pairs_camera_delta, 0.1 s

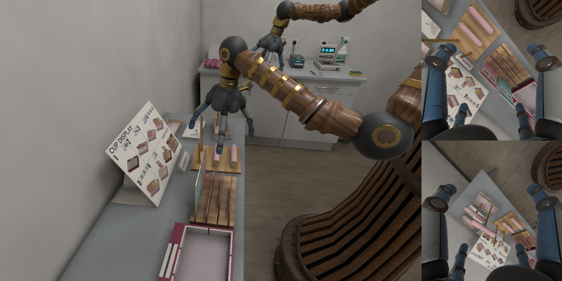R 262 -372 1169, -28 78 55, -8 56 -83, 195, tips 0 -110 179, 109 0 179, 0 109 179, -109 0 179. L 39 -42 813, -9 74 66, 99 13 -1, 195, tips 0 110 179, 110 0 179, 0 -110 179, -110 0 179. Base. Camera 719, 2 -83 -56

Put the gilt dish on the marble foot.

R: position x=-4 y=+2 z=+0 rotation rx=+0.1 ry=+0.1 rz=-0.2 | L: position x=-4 y=+3 z=+0 rotation rx=+0.2 ry=+0.1 rz=-0.2 | base forward=+25 left=+14 turn_left=+1.0
